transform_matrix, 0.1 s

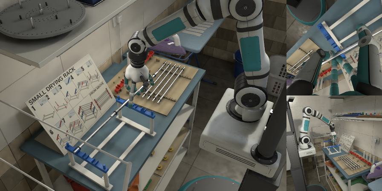R 506 116 1097, 5 2 -100, 100 -4 5, 8, tips 0 -11 146, 89 -29 145, 6 10 146, -6 10 146, -89 -29 145. Base. Camera -2 918 1921, 38 -64 -67, -86 -51 0
matrix: 0.035 0.998 0.051 0.506 0.999 -0.036 0.020 0.116 0.021 0.050 -0.999 1.097; gripper: 0.008; thumb: 0.000 -0.011 0.146; index: 0.089 -0.029 0.145; middle: 0.006 0.010 0.146; ring: -0.006 0.010 0.146; little: -0.089 -0.029 0.145
base: 0.000 0.000 0.000

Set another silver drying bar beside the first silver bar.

matrix: 0.044 0.998 0.038 0.512 0.999 -0.045 0.021 0.168 0.023 0.037 -0.999 1.087; gripper: 0.000; thumb: 0.000 0.007 0.134; middle: -0.002 -0.002 0.136; ring: 0.002 -0.005 0.135
base: 0.000 0.000 -0.001
